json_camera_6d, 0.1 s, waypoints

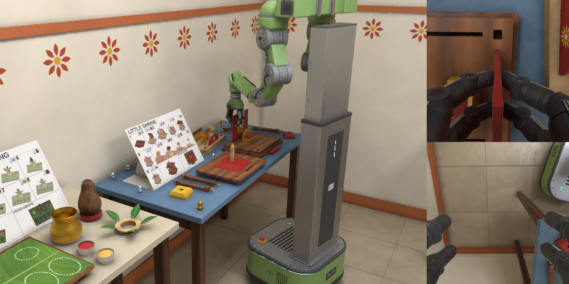R 734 -317 2708, 0 94 34, -50 29 -81, 93, tips 18 -55 147, 18 55 147, -18 54 147, -18 -54 147. L 121 -101 2481, 0 94 33, -85 -18 50, 0, tips 18 7 146, 18 -8 146, -18 -8 146, -18 7 146. Base. Camera 895, 0 -94 -34
{"right": {"position": [0.734, -0.317, 2.708], "rotation": [0.864, 0.171, -0.474, -0.504, 0.293, -0.813], "gripper": 0.093, "thumb": [0.018, -0.055, 0.147], "index": [0.018, 0.055, 0.147], "middle": [-0.018, 0.054, 0.147], "ring": [-0.018, -0.054, 0.147]}, "left": {"position": [0.121, -0.101, 2.481], "rotation": [-0.527, 0.279, -0.803, -0.850, -0.176, 0.496], "gripper": 0.000, "thumb": [0.018, 0.007, 0.146], "index": [0.018, -0.008, 0.146], "middle": [-0.018, -0.008, 0.146], "ring": [-0.018, 0.007, 0.146]}, "base": [0.000, 0.000, 0.000]}

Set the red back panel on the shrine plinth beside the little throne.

{"right": {"position": [0.734, -0.317, 2.708], "rotation": [0.864, 0.177, -0.472, -0.504, 0.298, -0.810], "gripper": 0.094, "thumb": [0.018, -0.055, 0.147], "index": [0.018, 0.055, 0.147], "middle": [-0.018, 0.055, 0.147], "ring": [-0.018, -0.055, 0.147]}, "left": {"position": [0.121, -0.093, 2.484], "rotation": [-0.528, 0.289, -0.799, -0.849, -0.176, 0.497], "gripper": 0.001, "thumb": [0.018, 0.001, 0.143], "index": [0.018, 0.002, 0.141], "middle": [-0.018, 0.002, 0.141], "ring": [-0.018, -0.003, 0.141]}, "base": [0.000, 0.000, 0.000]}
